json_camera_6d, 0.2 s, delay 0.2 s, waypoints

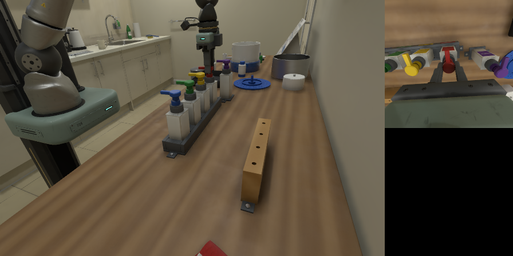R 62 -217 726, 8 87 49, 40 -48 78, 28. Base. Camera 330, -7 -87 -49
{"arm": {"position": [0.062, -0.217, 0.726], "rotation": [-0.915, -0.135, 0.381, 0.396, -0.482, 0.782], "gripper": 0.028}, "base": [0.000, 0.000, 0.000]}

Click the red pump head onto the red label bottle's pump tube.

{"arm": {"position": [0.063, -0.213, 0.728], "rotation": [-0.915, -0.135, 0.381, 0.397, -0.482, 0.782], "gripper": 0.000}, "base": [0.000, 0.000, 0.000]}
